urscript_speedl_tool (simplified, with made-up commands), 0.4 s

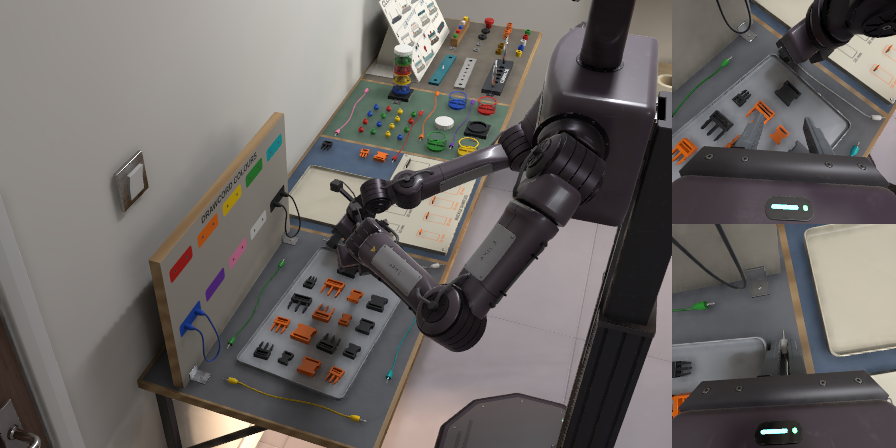R -10 1272 1522, -48 84 23, 44 0 90, 10. L 42 1189 1338, -15 82 56, 97 0 25, 56. Base. Camera 1276, 0 63 78, 100 0 0

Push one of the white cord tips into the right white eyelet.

right: speedl(in_tool([0.047, 0.001, -0.099, 0.02, 0.01, -0.01]), a=5)
right: rq_move(255)
left: speedl(in_tool([0.000, -0.001, 0.001, 0.00, 0.00, 0.00]), a=5)
left: rq_move(124)
set_base([0.000, 0.000, 0.000])
